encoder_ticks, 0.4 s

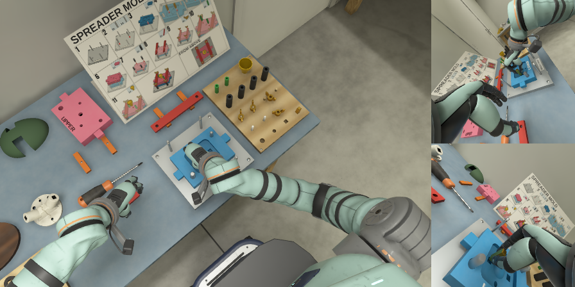R joints 20 12 -30 118 24 -108 74, 454 -102 48, 14 -2 -99, 99 -5 14, 1, tips 13 28 104, 14 46 106, 5 38 53. L joints 82 63 -82 118 87 -48 33, 437 87 145, 0 0 -100, -52 85 0, 42, tips 13 -12 105, 18 -67 106, 3 -67 105. Torso joints 297. Base. Camera 194 33 959, 27 -22 -94, -64 -77 0
2275,2190,1703,3387,2324,816,2889,1,13,28,104,14,46,106,5,38,53,2983,2766,1112,3394,3041,1501,2429,42,13,-12,105,18,-67,106,3,-67,105,297,0,0,2048

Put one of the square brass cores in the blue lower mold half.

2283,2199,1700,3382,2343,814,2860,0,14,36,102,15,38,102,5,38,53,2983,2766,1112,3394,3040,1501,2429,43,13,-12,105,18,-67,105,3,-67,105,297,0,0,2048
